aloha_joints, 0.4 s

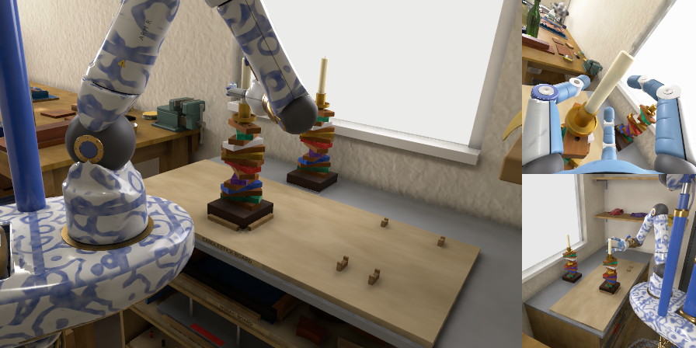R joints 31 18 10 131 79 95 -61, 411 122 349, 16 99 3, 99 -16 4, 62, tips 0 -40 146, 33 19 146, -34 20 146. Torso joints 577. Base. Camera -49 -721 499, 48 80 -36, 87 -49 5
[0.549, 0.307, 0.183, 2.286, 1.375, 1.666, -1.058, 0.44, 0.000, -0.040, 0.146, 0.033, 0.019, 0.146, -0.034, 0.020, 0.146, 0.577, 0.000, 0.000, 0.000]

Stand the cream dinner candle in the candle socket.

[0.556, 0.306, 0.177, 2.285, 1.366, 1.674, -1.058, 0.44, 0.000, -0.040, 0.146, 0.033, 0.019, 0.146, -0.034, 0.019, 0.146, 0.577, 0.000, 0.000, 0.000]
